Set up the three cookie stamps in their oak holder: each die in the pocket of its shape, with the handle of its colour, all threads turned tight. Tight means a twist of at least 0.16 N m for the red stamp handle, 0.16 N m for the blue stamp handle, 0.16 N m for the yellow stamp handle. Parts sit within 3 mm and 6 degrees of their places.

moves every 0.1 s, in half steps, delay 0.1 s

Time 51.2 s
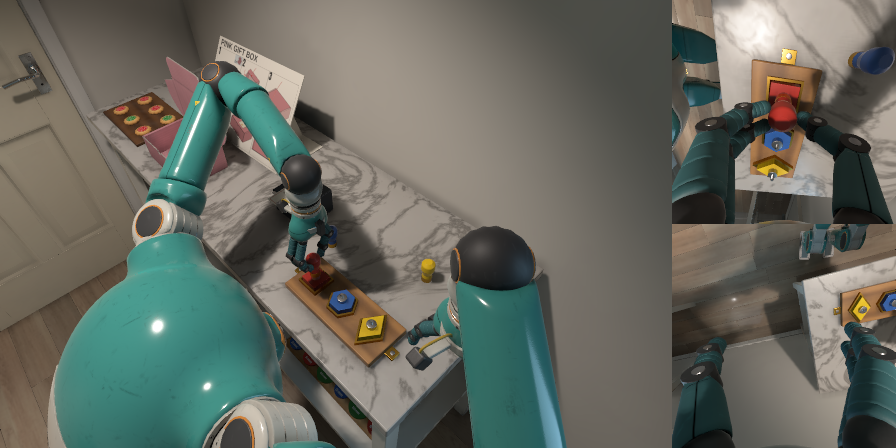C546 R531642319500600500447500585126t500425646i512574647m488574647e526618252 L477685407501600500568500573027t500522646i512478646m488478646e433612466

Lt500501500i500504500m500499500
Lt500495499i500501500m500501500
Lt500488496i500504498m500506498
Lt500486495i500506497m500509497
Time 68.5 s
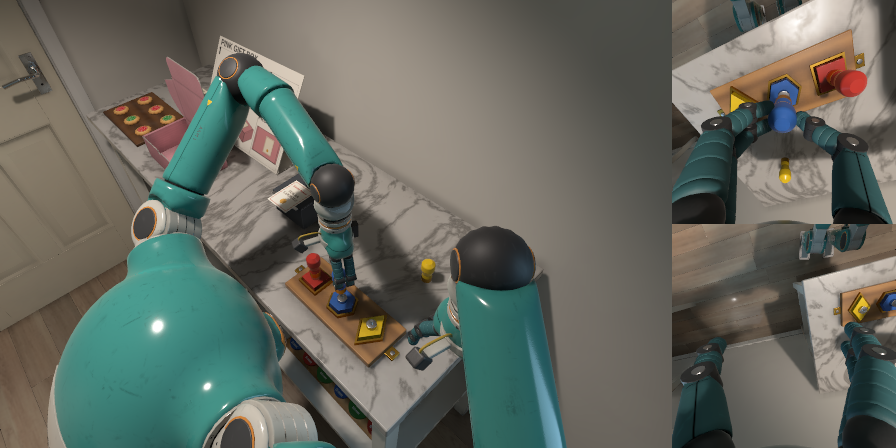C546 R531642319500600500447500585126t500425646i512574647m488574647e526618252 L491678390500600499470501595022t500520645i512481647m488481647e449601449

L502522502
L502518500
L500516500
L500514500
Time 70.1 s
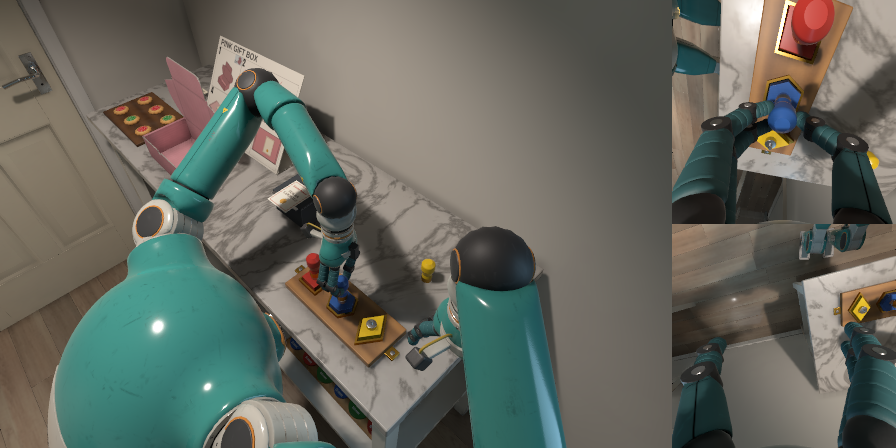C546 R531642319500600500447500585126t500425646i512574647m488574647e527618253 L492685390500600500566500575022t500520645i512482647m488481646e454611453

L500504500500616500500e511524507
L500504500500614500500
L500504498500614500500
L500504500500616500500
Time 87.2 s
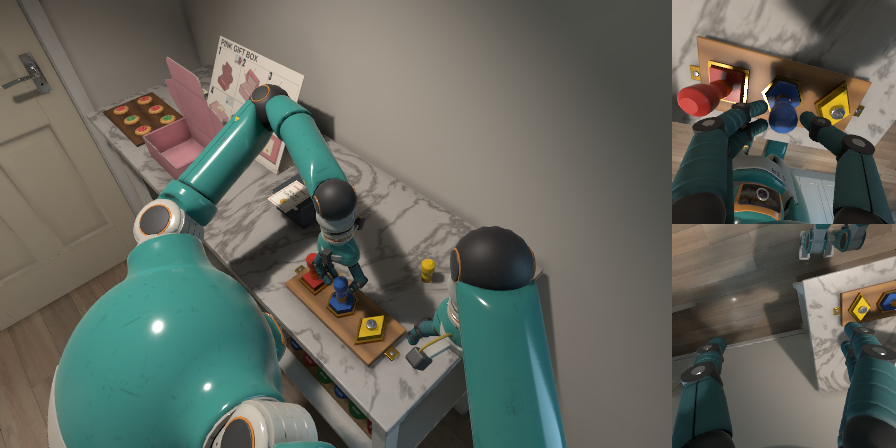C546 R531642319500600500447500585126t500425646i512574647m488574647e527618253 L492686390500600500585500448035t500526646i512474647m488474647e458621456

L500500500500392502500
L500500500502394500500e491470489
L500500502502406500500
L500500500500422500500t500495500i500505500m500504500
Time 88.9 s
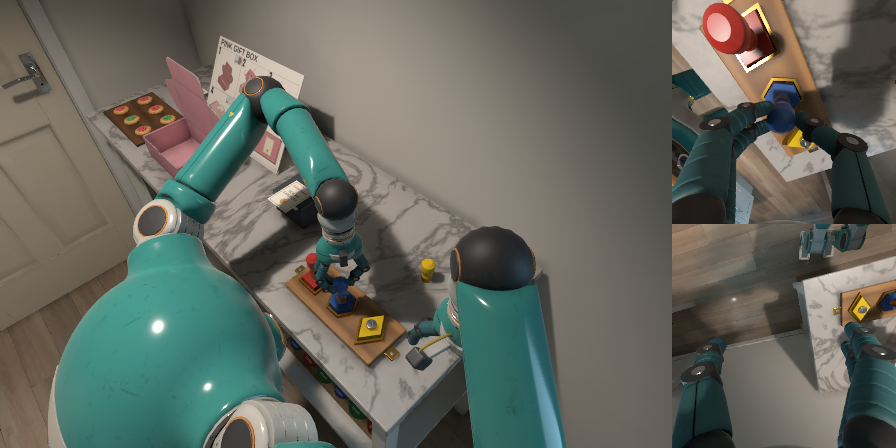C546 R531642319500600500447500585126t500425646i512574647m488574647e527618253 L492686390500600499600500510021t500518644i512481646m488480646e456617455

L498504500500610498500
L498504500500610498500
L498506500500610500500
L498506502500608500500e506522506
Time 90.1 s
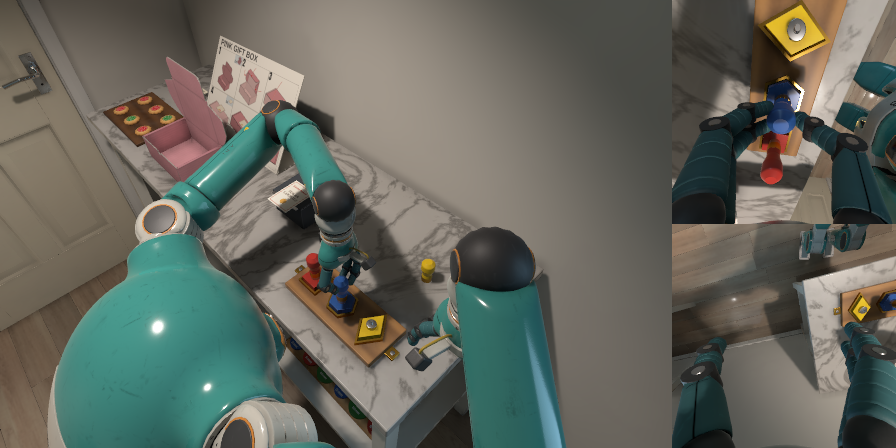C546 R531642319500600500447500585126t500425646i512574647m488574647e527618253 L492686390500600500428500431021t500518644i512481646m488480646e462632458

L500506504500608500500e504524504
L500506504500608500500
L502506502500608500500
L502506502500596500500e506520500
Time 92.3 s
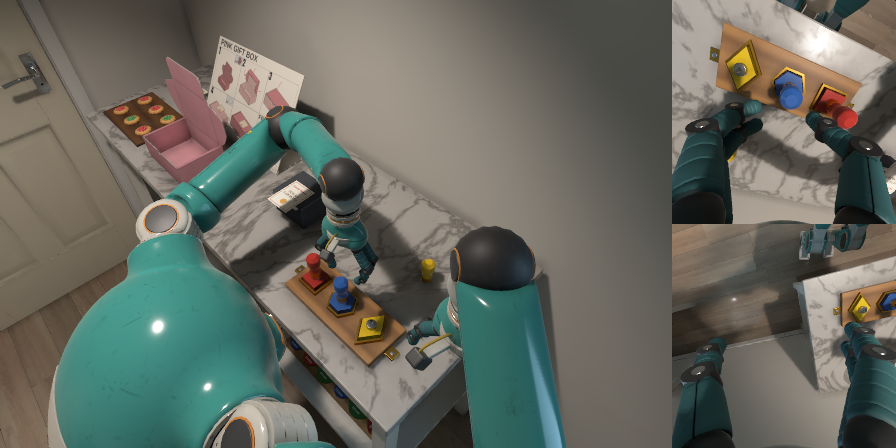C546 R531642319500600500447500585126t500425646i512574647m488574647e527618253 L497675392500600500411500545048t500533645i512468647m488468647e464634457

L587508534500410500500
L589516534500404500500
L587520534502404498500
L587524536502404498500
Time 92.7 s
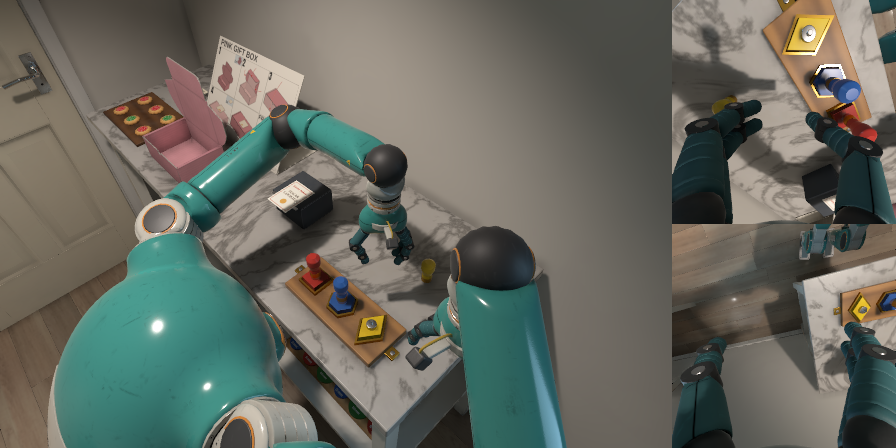C546 R531642319500600500447500585126t500425646i512574647m488574647e526618252 L515675399499600499402499481049t500533645i512467647m488468647e467633453

L585530536502408498500
L578534533502422500500
L566534530502440498500
L548526521502462498500
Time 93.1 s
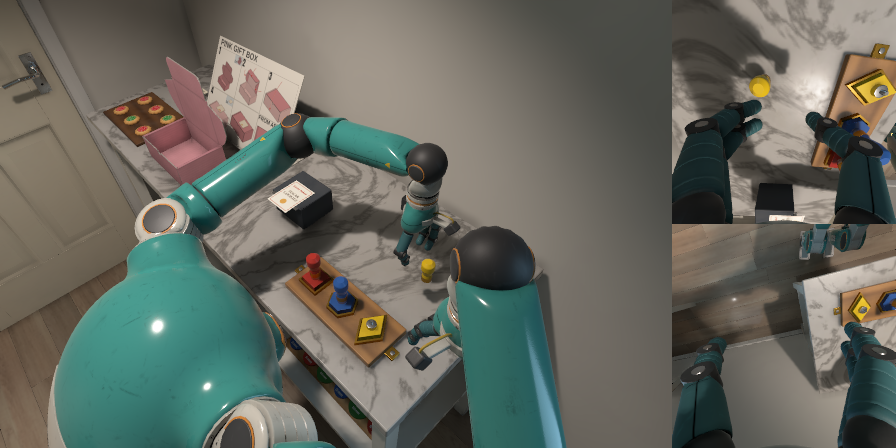C546 R531642319500600500447500585126t500425646i512574647m488574647e526618252 L534681406499600500435499424049t500533645i512467647m488468647e473635447

L529516512500480498500
L512508505500492498500
L504504502
hold
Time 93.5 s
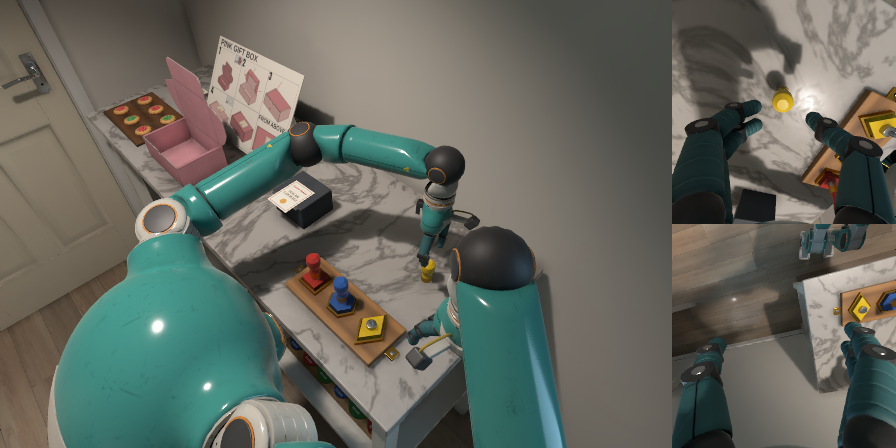C546 R531642319500600500447500585126t500425646i512574647m488574647e526618252 L541685409500600500452500412049t500533645i512467647m488468647e476637444

L500500500
L500502500
L500510500
L500522498t500496500i500505500m500504500
L500540498m500505500
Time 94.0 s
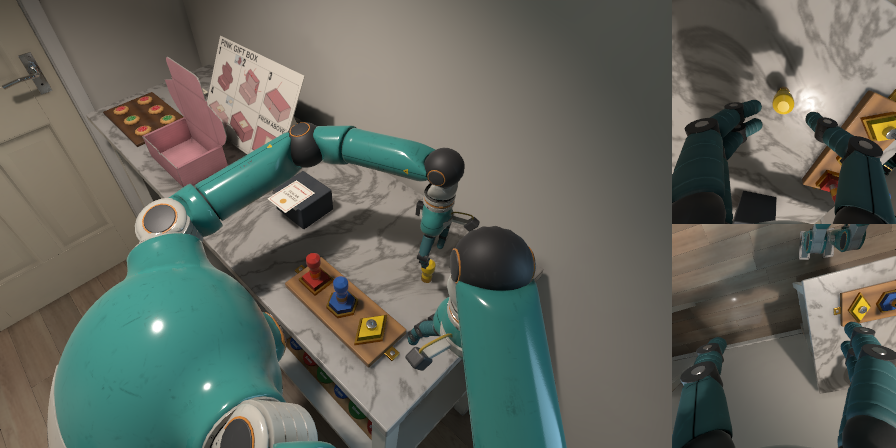C546 R531642319500600500447500585126t500425646i512574647m488574647e526618252 L541687409500600500451500413048t500533645i512468647m488468647e476638444

L500554500t500495500i500505500m500505500
L500546500t500497500m500502500e498516506
L498530500t500492498i500507498m500506498
L498514500t500498500i500503500m500502500
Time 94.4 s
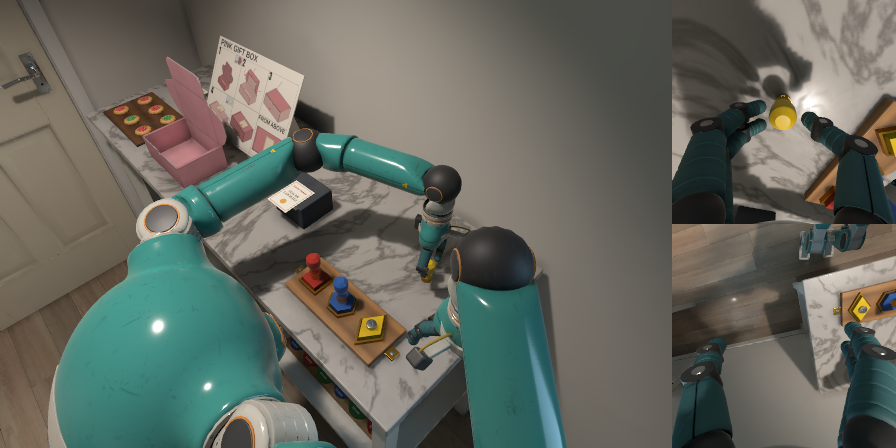C546 R531642319500600500447500585126t500425646i512574647m488574647e527618252 L541696409500600500451500413039t500528645i512473647m488473647e476642445

L500504500t500501500i500499500m500500501
Lt500503501m500498501
Lt500497501i500504500m500504500
Li500505500m500505500
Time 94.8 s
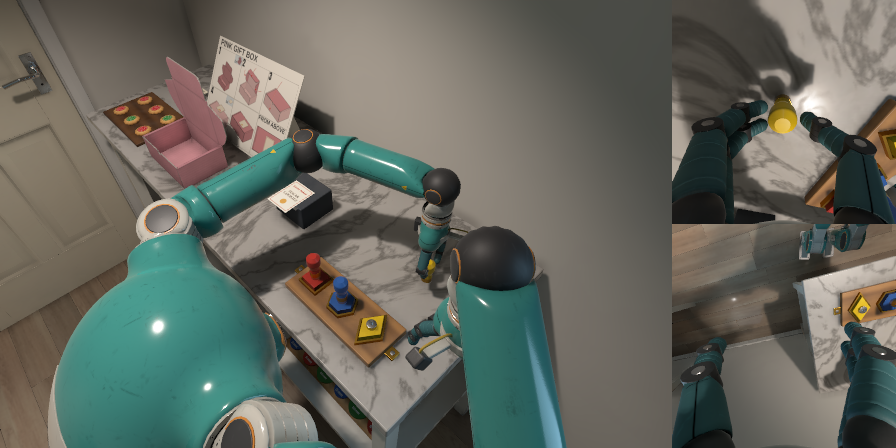C546 R531642319500600500447500585126t500425646i512574647m488574647e527618253 L541698409500600500451500413036t500527645i512474646m488474647e476642445

Lt500495500m500505500
Lt500495500i500505500m500505500
Lt500495500i500505500m500505500
Lt500499500i500501500m500501500
Lt500493497i500504498m500505498
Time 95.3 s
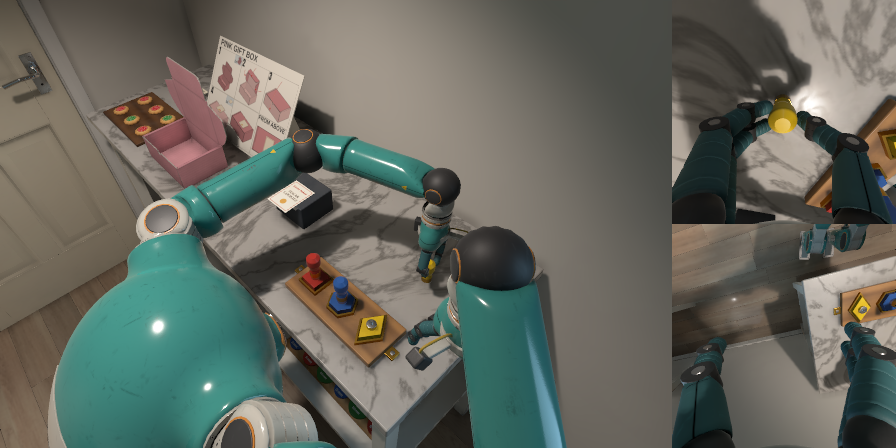C546 R531642319500600500447500585126t500425646i512574647m488574647e527618253 L541697409500600500451500413025t500521646i512480647m488480647e476642445

Lt500487495i500509497m500509497
Lt500483493i500512495m500513495
Lt500485494i500512496
Lt500485494i500513496m500513496
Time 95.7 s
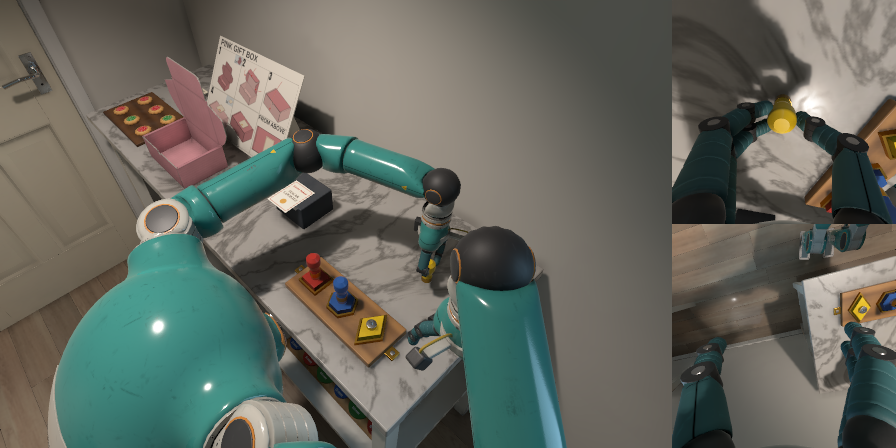C546 R531642319500600500447500585126t500425646i512574647m488574647e527618253 L541698409500600500451500413022t500520645i512480646m488480646e476642445

hold
hold
L500488500
L498474496500494500500
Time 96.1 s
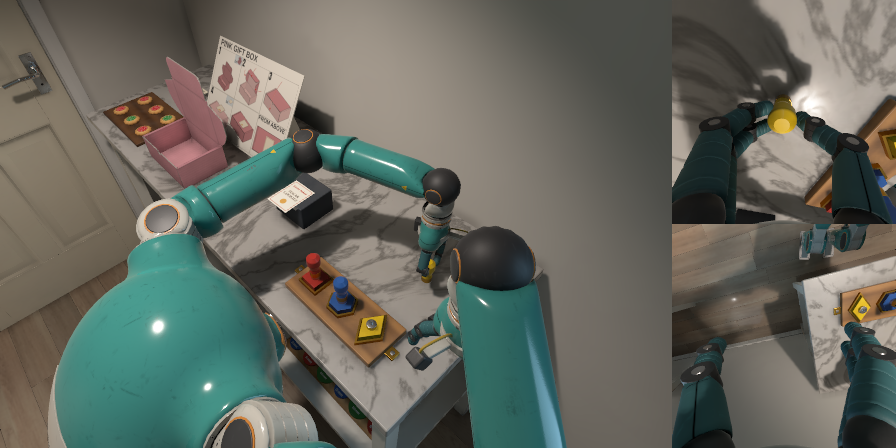C546 R531642319500600500447500585126t500425646i512574647m488574647e527618253 L541697409500600500451500413022t500520645i512480646m488481647e476642445

L489464489500472500500
L483462481500446500500
L476460476500422500500
L472462472500404502500
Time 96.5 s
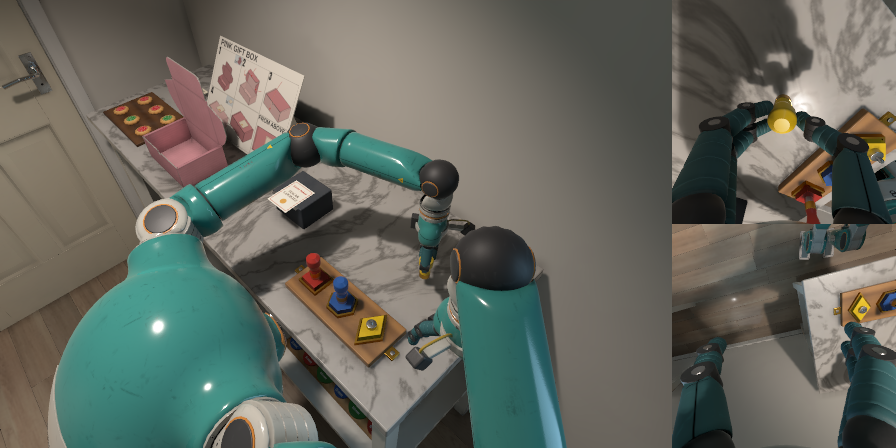C546 R531642319500600500447500585126t500425646i512574647m488574647e527618253 L538690406500600500479500402022t500520645i512480646m488481647e475638445

L472466470500396502500
L472470472500394500500
L474474472500392500500e488466499
L474478472500392502500e490464495
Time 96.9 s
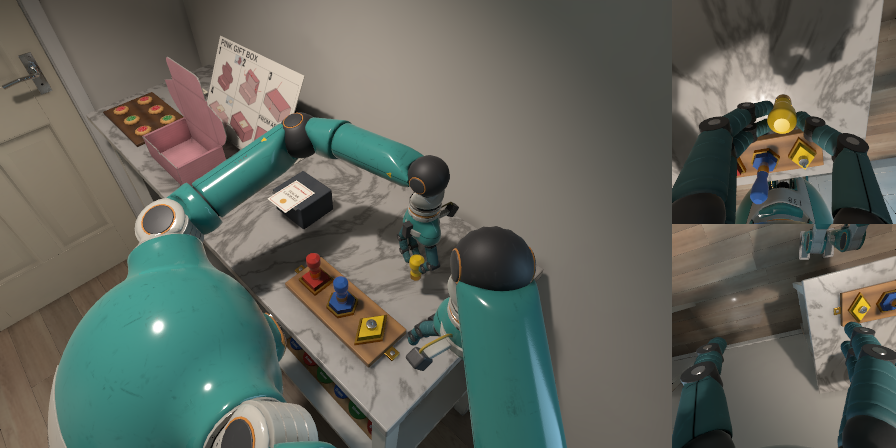C546 R531642319500600500447500585126t500425646i512574647m488574647e527618253 L532683400501600500554500416022t500520645i512481646m488481647e473632445

L474482470500392502500
L472486470500392500500
L472486472500392500500
L472492472500392502500
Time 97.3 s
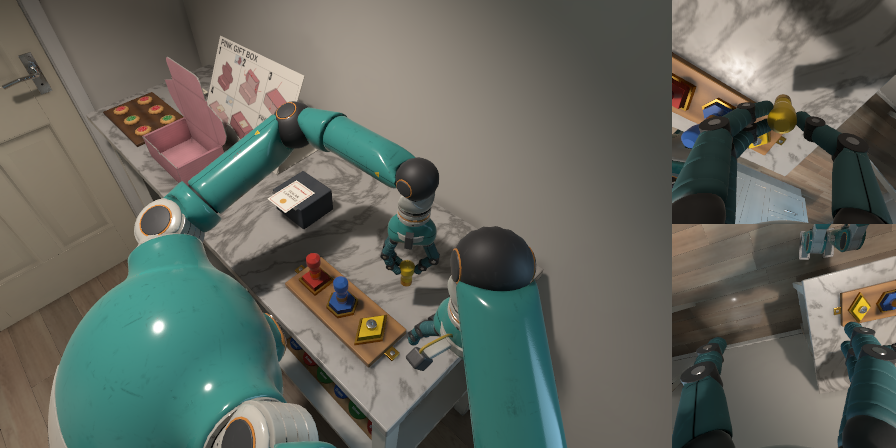C546 R531642319500600500447500585126t500425646i512574647m488574647e527619253 L526679393501600500598499482022t500520645i512481646m488481647e471625444

L472494470500392502500
L472494468500392500500e489464489
L470494468500392500500e487460487
L468496468500392500500e489464485
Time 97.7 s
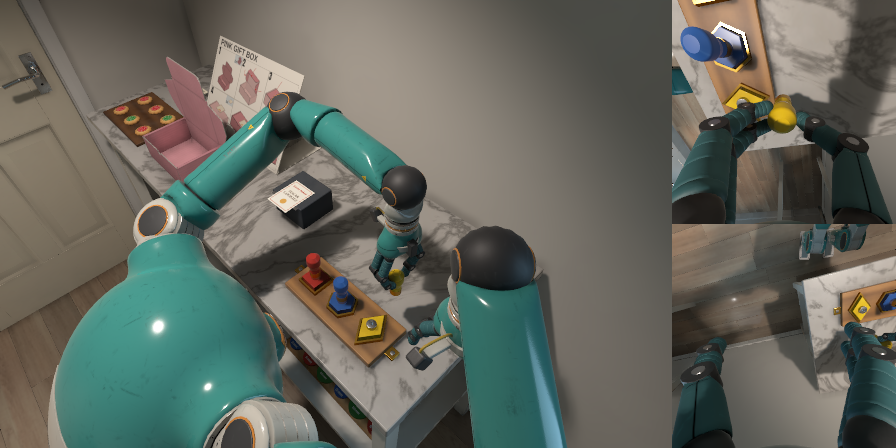C546 R531642319500600500447500585126t500425646i512574647m488574647e527618253 L520677387501600500580499559022t500520645i512481646m488481647e469618442

L466502466500392502500e489464483
L463502462500396500500
L463502462500406500500
L466504466498418500500
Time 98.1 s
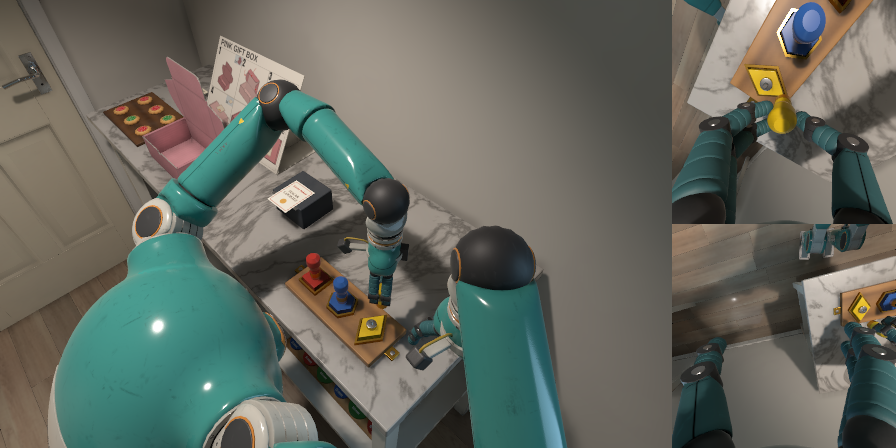C546 R531642319500600500447500585126t500425646i512574647m488574647e526618253 L512678379501600501514499599022t500520645i512481646m488481647e467610438

L474504474498442500500
L483504483500466502500
L491502491500484502500
hold
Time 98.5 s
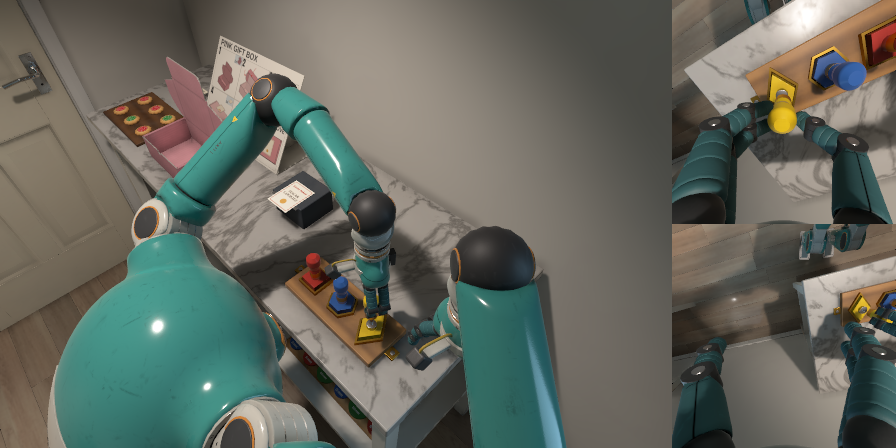C546 R531642319500600500447500585126t500425646i512574647m488574647e527618253 L506679374500600500476500597022t500520645i512481646m488481647e466605434

hold
hold
L502506502
L502514502498500498500
L502518500
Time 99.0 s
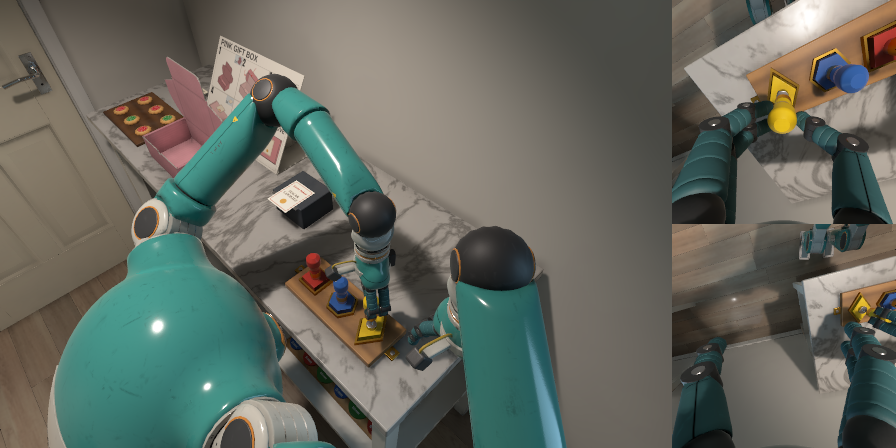C546 R531642319500600500447500585126t500425646i512574647m488574647e526618252 L507680374500600500475500597022t500520645i512481646m488481647e466605434

L500516500
L500516498
L500514500
L500512500
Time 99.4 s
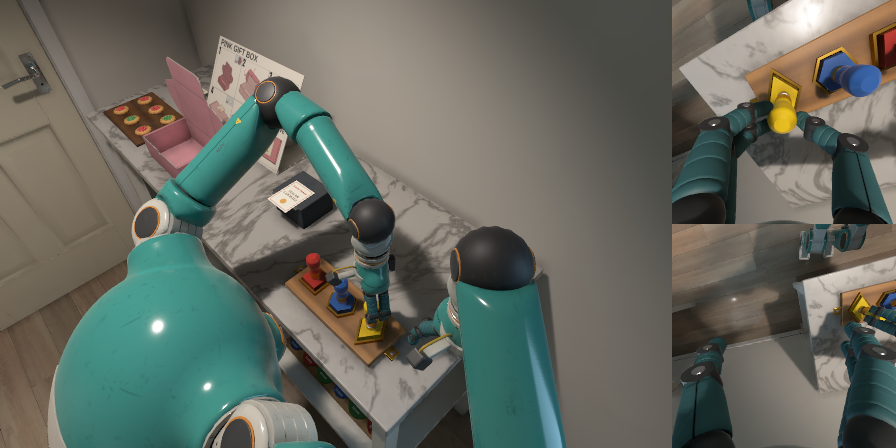C546 R531642319500600500447500585126t500425646i512574647m488574647e526618252 L507683374500600499475501597022t500520645i512481646m488481647e467606434

L500510500
L500508500500502500500
L500504500500506500500
L500502500500516500500
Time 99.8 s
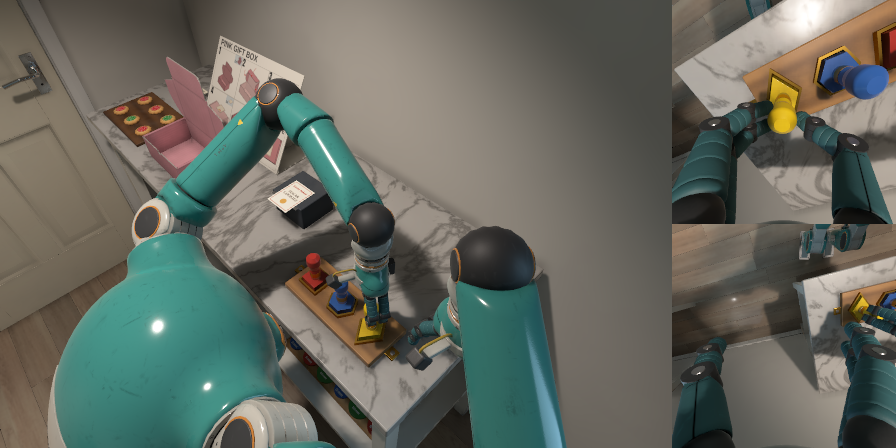C546 R531642319500600500447500585126t500425646i512574647m488574647e526618252 L507685374500600499477501597022t500520645i512481646m488481646e467607435

L500502500500532500500
L502502500500566500500
L502500500502596500500
L500500500500610500500
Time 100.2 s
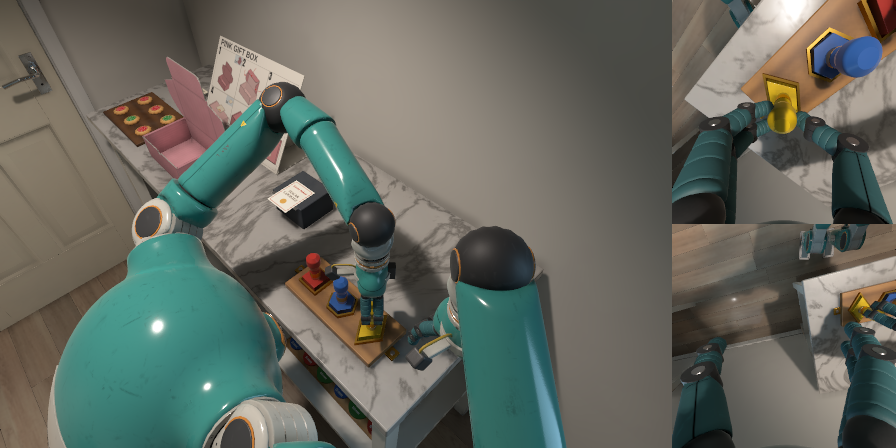C546 R531642319500600500447500585126t500425646i512574647m488574647e526618252 L507685374500600499504501600022t500520645i512481646m488481646e468610436

L502502500500614498500e511528511
L502502500500612498500
L500502498500612500500
L500502498500614500500
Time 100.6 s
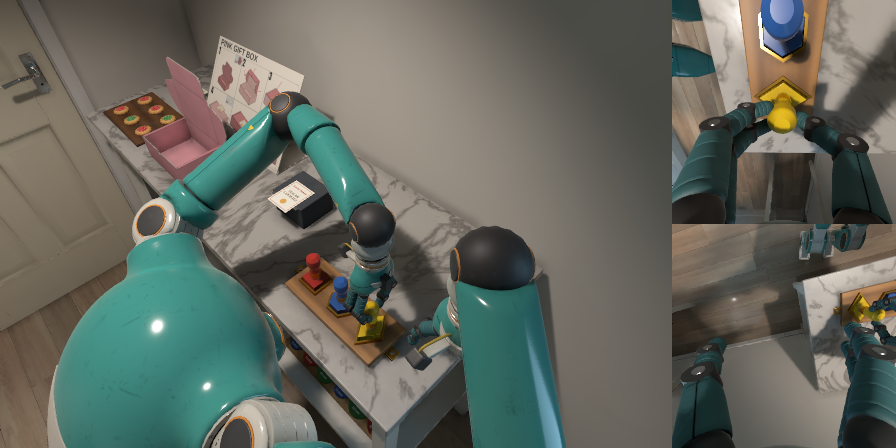C546 R531642319500600500447500585126t500425646i512574647m488574647e526618252 L507685374501600499583500555022t500520645i512481646m488481646e471616439

L500502498500614498500
L500502498500612498500
L500502500500612500500e508518499
L500502500502614500500
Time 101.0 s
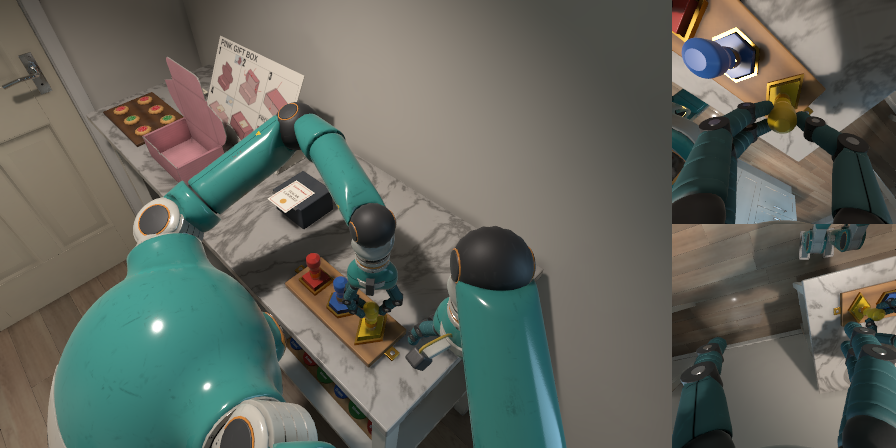C546 R531642319500600500447500585126t500425646i512574647m488574647e526618252 L507685373500600499596499473022t500520645i512481646m488481646e473623440

L498502498500614498500
L498502498500612498500
L498502500500612498500
L498502500500612500500
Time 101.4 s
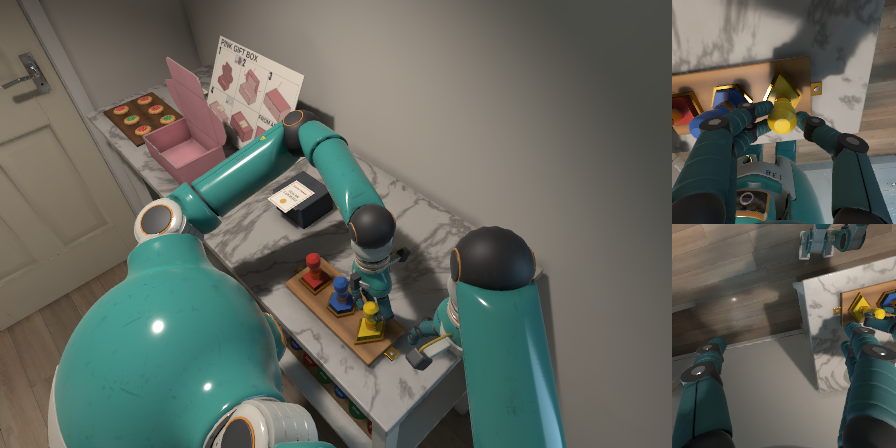C546 R531642319500600500447500585126t500425646i512574647m488574647e527618253 L507685373501600500543500409022t500520645i512481646m488481646e475628441

L500502500500612500500
L500502500500614500500e504516502
L498502502500614500500
L498502502500612498500
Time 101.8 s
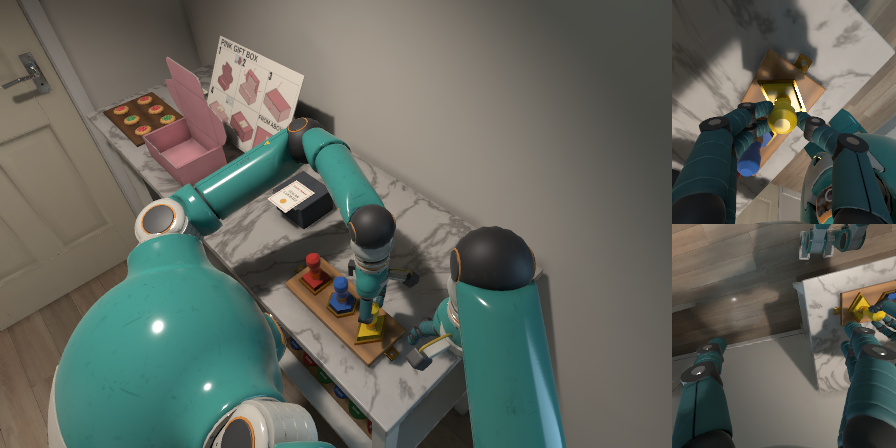C546 R531642319500600500447500585126t500425646i512574647m488574647e527618253 L507685373500600500459500409022t500520645i512481646m488481646e476633441

L500502500500612498500
L500502500500612500500
L500502502500614500500
L500502502500614500500
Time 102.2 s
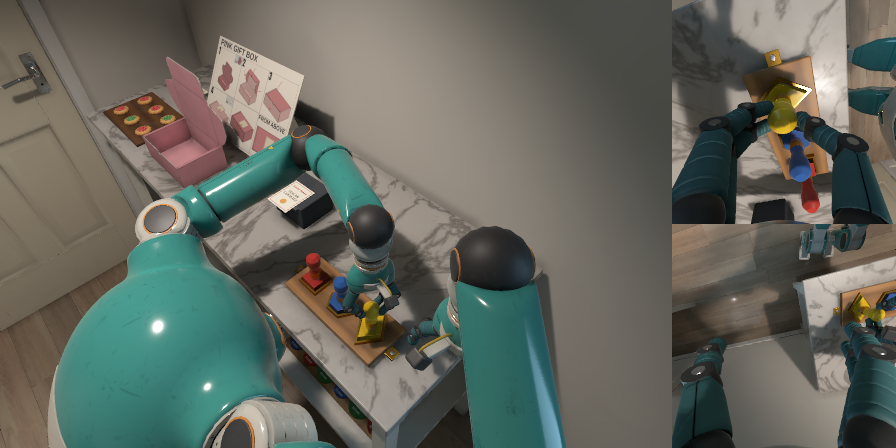C546 R531642319500600500447500585126t500425646i512574647m488574647e527618253 L506685373501600500404501470022t500520645i512481646m488481646e477638442

L500502502500612500500e504514498
L502502502500612500500
L502502502500610500500
L500502500500598500500
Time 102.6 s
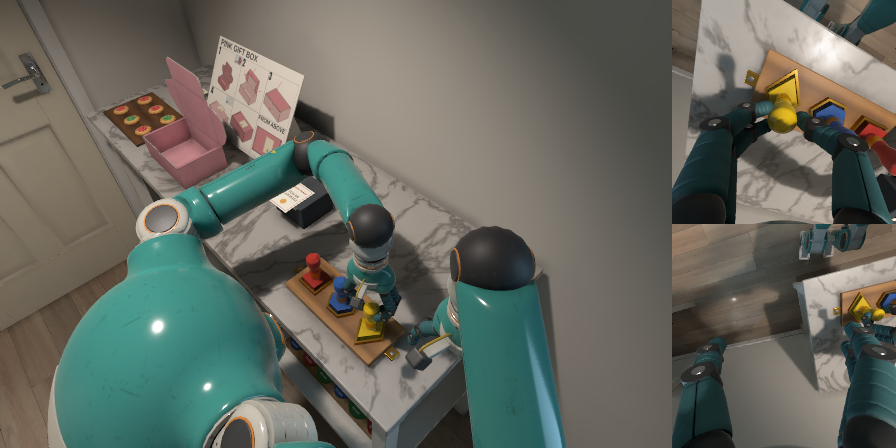C546 R531642319500600500447500585126t500425646i512574647m488574647e527618253 L507685374501600500415501553022t500520645i512481646m488481646e478642442

L502502500500580500500
L502502500500548500500
hold
L500502500500502500500
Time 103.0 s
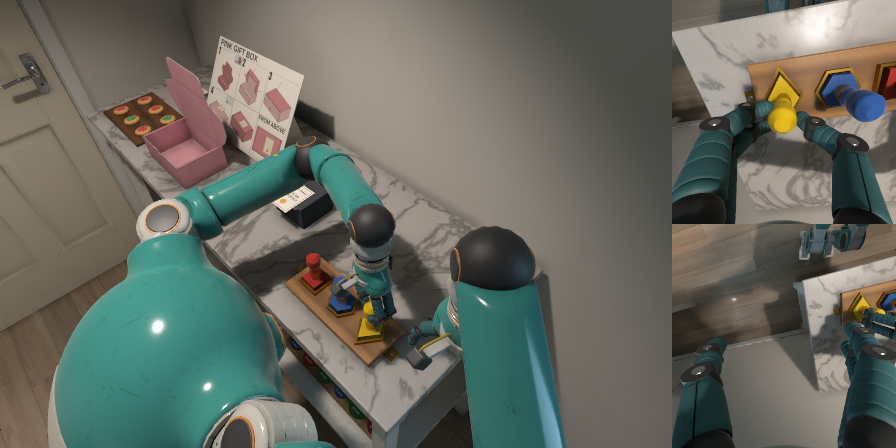C546 R531642319500600500447500585126t500425646i512574647m488574647e527618253 L507686374500600500450501586022t500520645i512481646m488481646e479645441

hold
Lt500489496i500509497m500510497
L500500498t500496499i500503499m500503499
L500498500t500501500i500499500m500499500
L500498500t500502500i500498500m500498500
L500498500500492500500t500503500i500497500m500497500
L500498498500454500500t500504500i500496500m500496500
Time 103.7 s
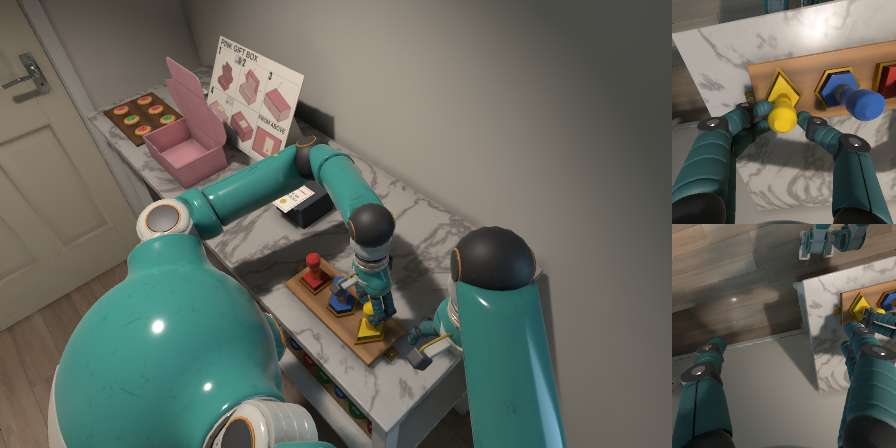C546 R531642319500600500447500585126t500425646i512574647m488574647e527618253 L507685374500600500449500586027t500522645i512479646m488479647e479644441

L500498498500412500500i500497500e496482502
L500500500500394500500i500498500
L500500500500392502500i500499500
L500500500500392502500t500501500i500499500m500499500
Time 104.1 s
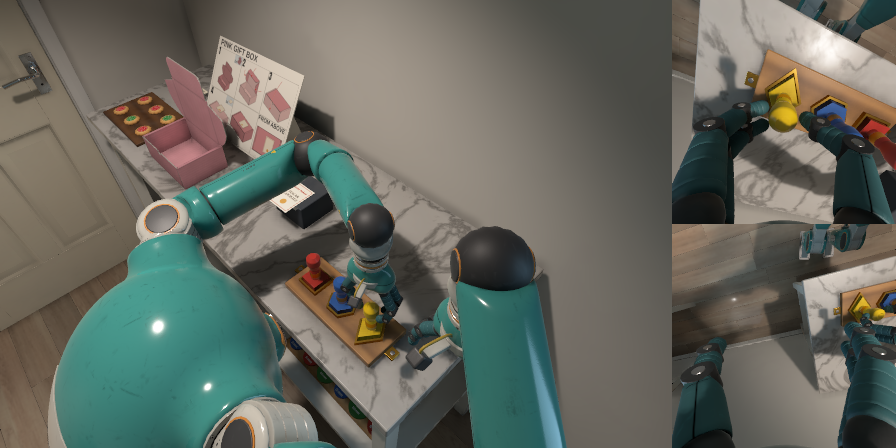C546 R531642319500600500447500585126t500425646i512574647m488574647e527618253 L507685374501600500408501538033t500526645i512475646m488475647e478642441

L500500500500390500500
L500500498500390500500e494474500
L500500498500390500500
L500500500500392500500
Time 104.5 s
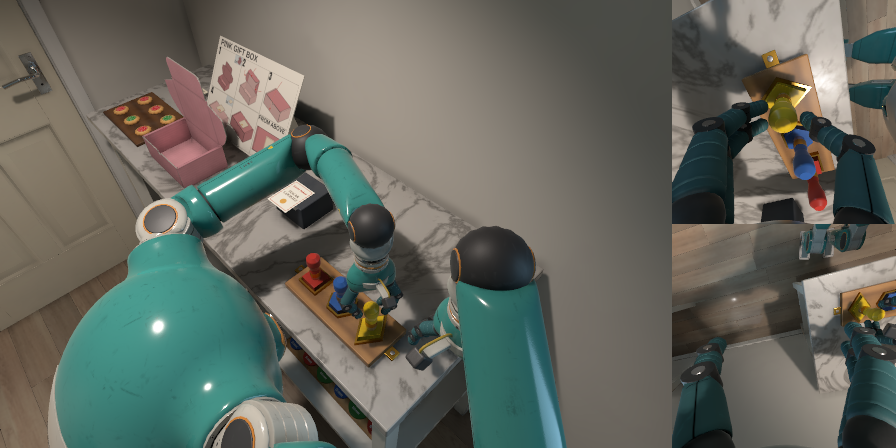C546 R531642319500600500447500585126t500425646i512574647m488574647e527618253 L507685373500600500410500457035t500527645i512475647m488475647e477637442

L500500500500392500500
L502500500500390502500
L502500500500390502500
L502500500500392500500e492476499
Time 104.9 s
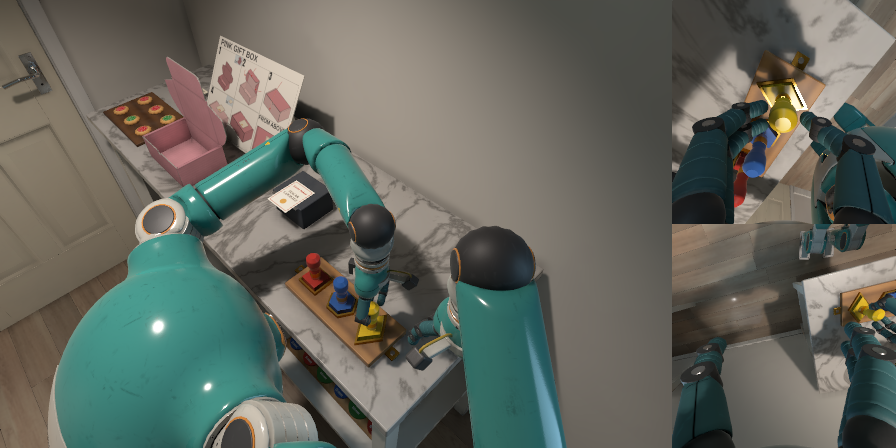C546 R531642319500600500447500585126t500425646i512574647m488574647e527618253 L507685373500600500470500404035t500527645i512475647m488475647e476634441

L500500500500392500500
L500500500500390500500
L502500500500390500500
L502498500500392500500
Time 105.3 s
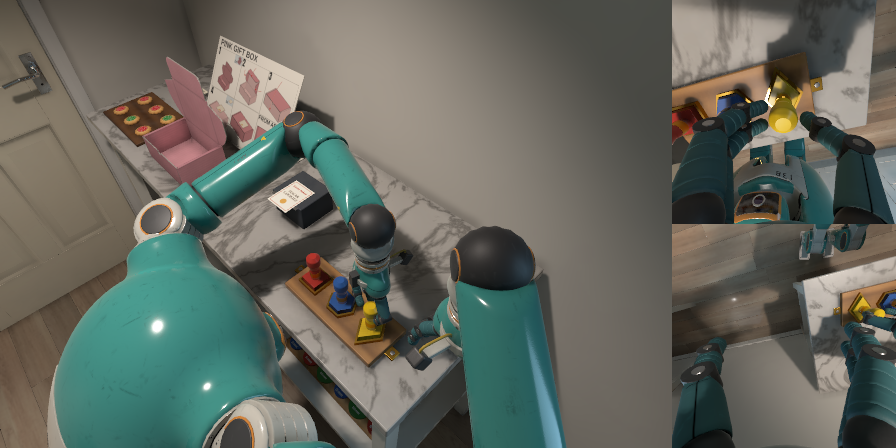C546 R531642319500600500447500585126t500425646i512574647m488574647e526618252 L507685373501600500551500414035t500527645i512475647m488475647e475629441

L500500502500392500500e492472495
L500500502500390500500
L500500502500390502500
L500500500500390502500
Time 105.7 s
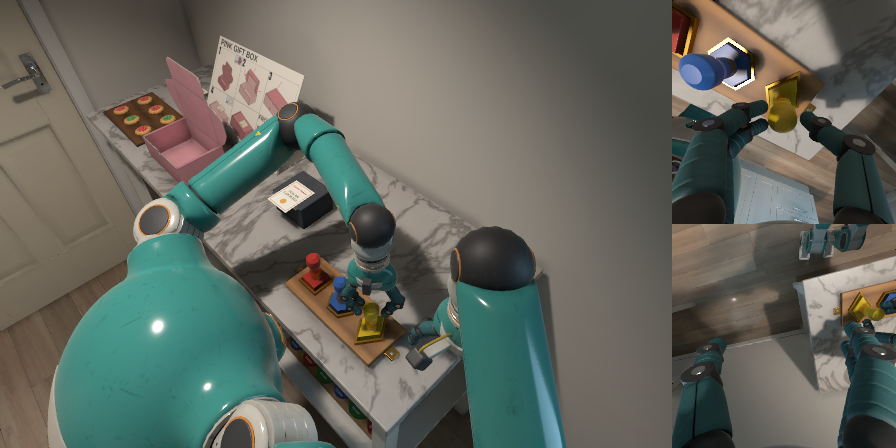C546 R531642319500600500447500585126t500425646i512574647m488574647e527618253 L507685374501600500598499479035t500527645i512475647m488475647e473623440

L500500500500394500500e489470493
L500500500500406500500
L500500502500422500500t500496500i500504500m500505500
L500500502500454500500t500495500i500505500
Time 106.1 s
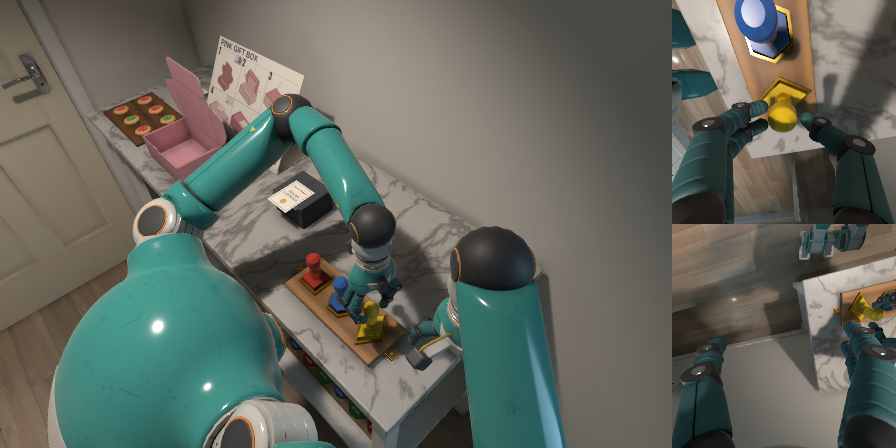C546 R531642319500600500447500585126t500425646i512574647m488574647e527618253 L507685374500600500586500551035t500526645i512475647m488475647e471618439

Lt500495500i500505500m500505500
Lt500495500i500505500m500506500
Lt500495500i500505500m500501500
Lt500497499i500502499m500503499
L500500500t500491496i500507497m500508497
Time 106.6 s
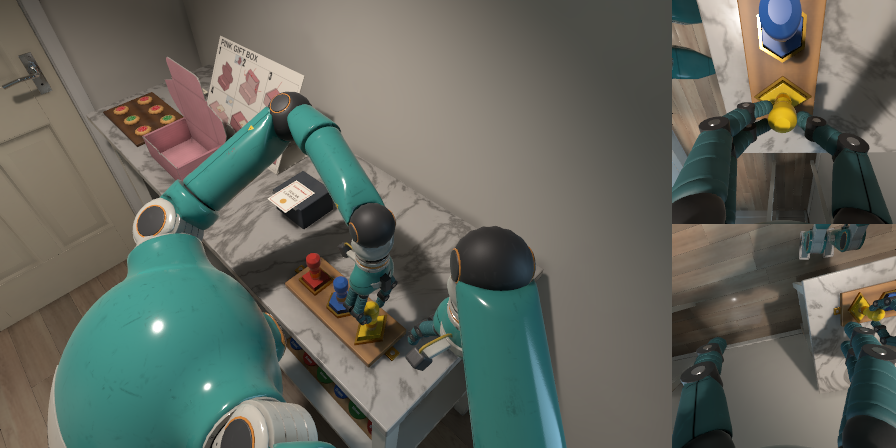C546 R531642319500600500447500585126t500425646i512574647m488574647e527618253 L507685374501600500578500562025t500521646i512480647m488479647e471616438

Lt500485494i500511496m500513496
L500500500500508500500t500484494i500512496m500513495
L500500498500546500500i500512496m500514495
L500500498500586500500
L500502500500604500500
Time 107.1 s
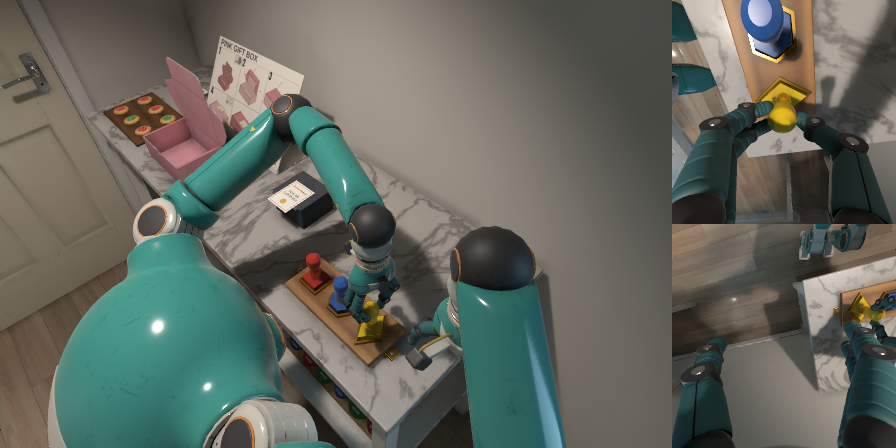C546 R531642319500600500447500585126t500425646i512574647m488574647e527618253 L507685374501600500591500542022t500520645i512481646m488481647e471618439

L500502500500608500500e508524505
L500500498500610500500
L500502498500610500500
L500502500500610500500
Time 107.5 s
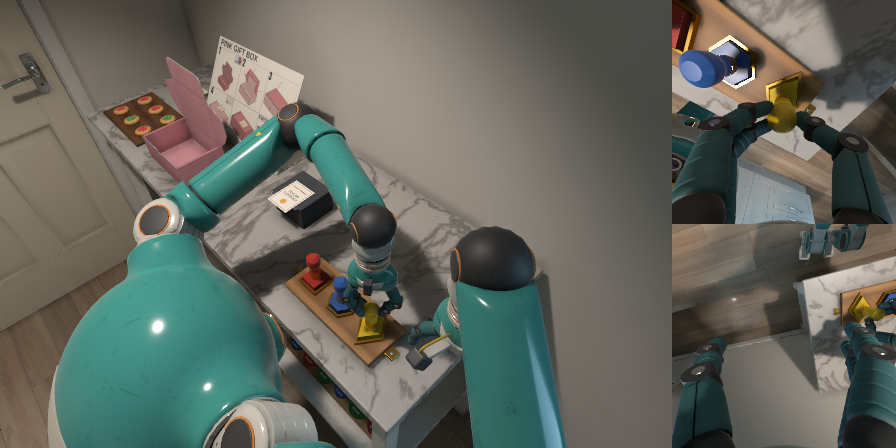C546 R531642319500600500447500585126t500425646i512574647m488574647e527618253 L507685373500600500592500462022t500520645i512481646m488481646e473623440

L498500500500610500500e506522504
L498500500500608498500
L498502500500608498500
L498502500500610500500
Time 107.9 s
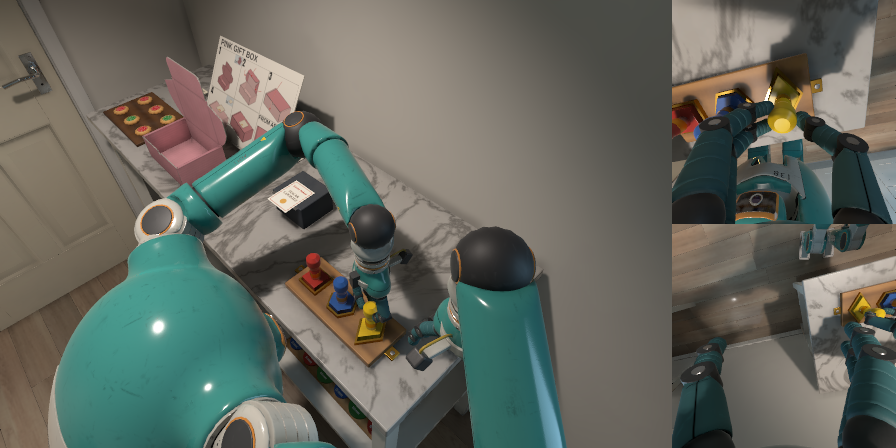C546 R531642319500600500447500585126t500425646i512574647m488574647e527619253 L507685373501600500534500406022t500520645i512481646m488481646e475629441

L498500500500610500500e504518502
L500502500500610500500
L500502500500610500500
L500502500500608500500
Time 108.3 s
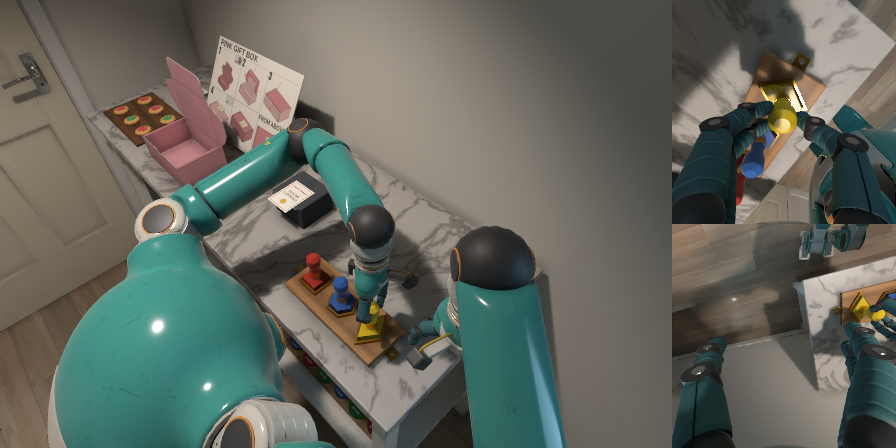C546 R531642319500600500447500585126t500425646i512574647m488574647e526618253 L507685373501600500453500412022t500520645i512481646m488481646e476633441

L500500502500608500500
L500500502500610500500e502512502
L500502502500610498500
L500502500500608498500
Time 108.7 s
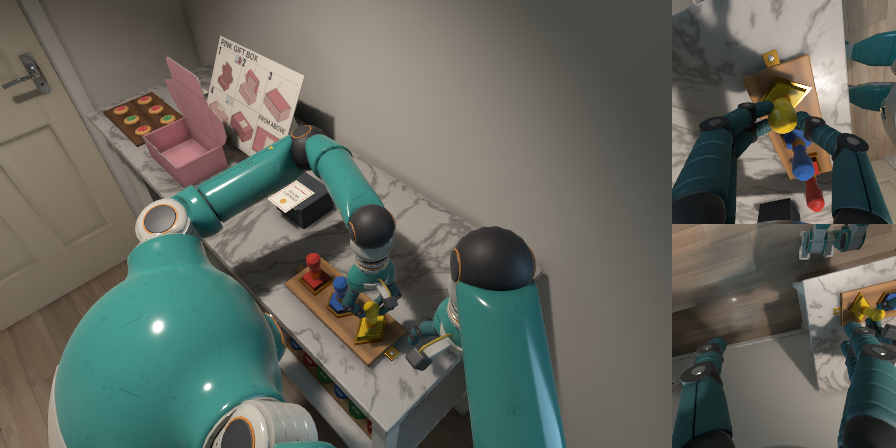C546 R531642319500600500447500585126t500425646i512574647m488574647e527618253 L507685374500600500403500475022t500520645i512481646m488481646e477638442

L500502500500606500500
L502500502500596500500
L502500502500578500500
L500502500500546500500
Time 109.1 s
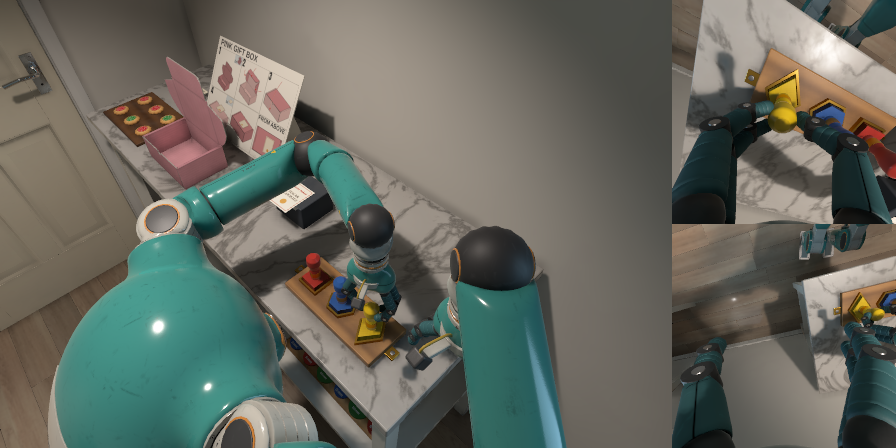C546 R531642319500600500447500585126t500425646i512574647m488574647e527619253 L507685374501600500412501547022t500520645i512481646m488481646e478642442

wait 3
L500500500t500492497i500506498m500506498
L500498500t500499500i500501500m500501500
Lt500501500i500498500m500499500
L502496500500492500500t500503500i500497500m500497500
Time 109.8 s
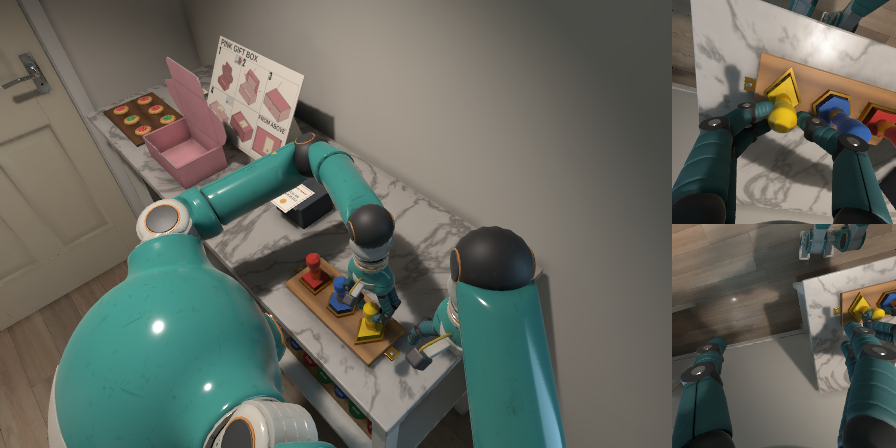C546 R531642319500600500447500585126t500425646i512574647m488574647e527619253 L506685374500600500419501558024t500521645i512481646m488480647e478643441

L500496500500454500500t500503500i500496500m500496500
L500500500500414500500t500503500m500496500e496482500
L500502498500396500500t500503500
L500500498500392502500i500498500
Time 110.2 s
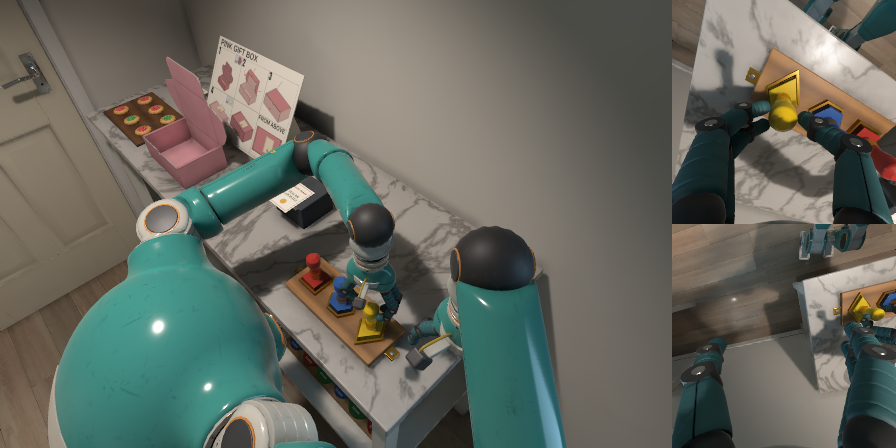C546 R531642319500600500447500585126t500425646i512574647m488574647e527618253 L507685374501600500404501528031t500524646i512477646m488476647e478641441

L500500500500390502500
L500500500500390500500
L500500500500390500500e492474503
L502500500500392500500
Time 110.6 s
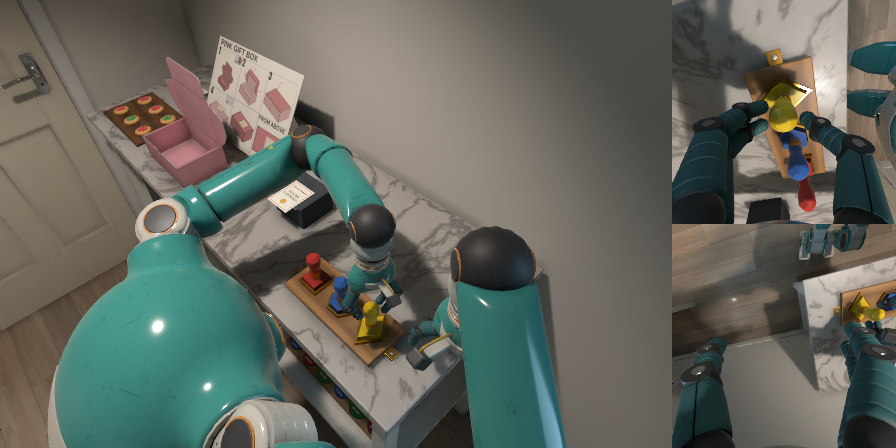C546 R531642319500600500447500585126t500425646i512574647m488574647e527618253 L507685373500600500415500448034t500526646i512475647m488475647e477637441

L502500500500392500500
L500500500500390500500
L500500500500390500500
L502500500500392500500
